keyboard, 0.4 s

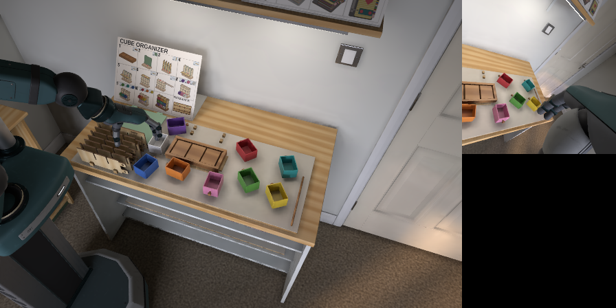R -240 682 628, -1 100 0, 94 1 34, 90, tips 15 -6 124, 21 98 125, 4 100 125. Base. Camera 1108, 2 76 65, 100 -3 0

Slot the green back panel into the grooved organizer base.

> a18 f50 w74 k1 q11 j2 x36 thumb 0 15 0 index 0 -13 0 middle 0 -13 0
